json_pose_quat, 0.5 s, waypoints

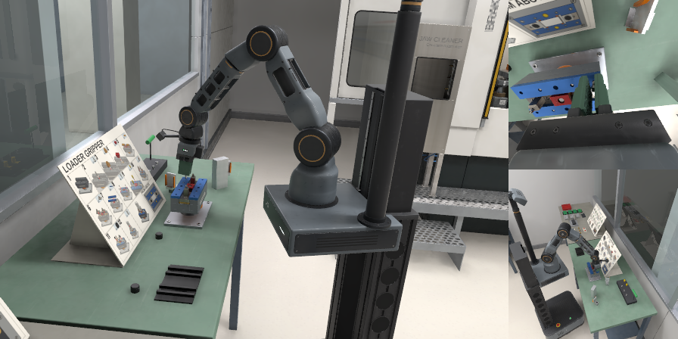R 415 -252 987, 14 -4 -99, -29 -96 0, 8. Base. Camera 512 1152 1516, -22 -91 -34, -98 21 6
{"arm": {"position": [0.415, -0.252, 0.987], "rotation": [0.011, 0.987, -0.146, 0.070], "gripper": 0.008}, "base": [0.000, 0.000, 0.000]}

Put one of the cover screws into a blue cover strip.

{"arm": {"position": [0.416, -0.252, 0.979], "gripper": 0.000}}
